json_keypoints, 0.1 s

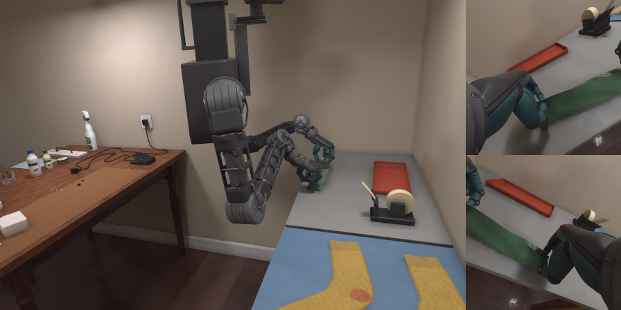R 343 5 28, 10 13 -99, 91 -40 4, 0, tips 17 37 106, 19 50 108, 7 45 63, -10 43 56. L 441 177 38, -2 -18 -98, -91 41 -6, 0, tips 17 -36 107, 20 -49 107, 7 -45 63, -10 -43 56. Base. Camera 96 -1162 561, -4 95 -32, 100 2 -8
{"right": {"points": [330.9, -10.7, 146.1, 334.2, 9.2, 27.4, 352.5, 1.1, 28.2], "thumb": [17.0, 37.4, 106.3], "index": [19.5, 49.6, 107.5], "middle": [6.7, 44.8, 62.6], "ring": [-10.0, 43.0, 55.5]}, "left": {"points": [443.3, 198.1, 156.3, 431.9, 181.1, 37.7, 450.1, 172.8, 38.8], "thumb": [17.1, -36.3, 106.6], "index": [19.6, -48.7, 107.1], "middle": [6.6, -45.0, 62.8], "ring": [-9.9, -43.3, 55.6]}, "base": [0.0, 0.0, 0.000]}

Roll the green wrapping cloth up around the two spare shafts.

{"right": {"points": [350.5, -19.2, 136.3, 339.7, 6.9, 19.3, 358.1, -1.3, 17.5], "thumb": [18.3, 46.0, 101.8], "index": [21.1, 42.0, 103.0], "middle": [6.6, 44.8, 63.0], "ring": [-10.0, 42.8, 55.8]}, "left": {"points": [466.7, 188.1, 140.9, 441.6, 177.5, 23.6, 459.8, 169.2, 22.1], "thumb": [19.0, -44.4, 102.0], "index": [21.5, -41.0, 101.6], "middle": [6.6, -45.1, 62.8], "ring": [-9.9, -43.4, 55.6]}, "base": [0.0, -0.2, 0.000]}
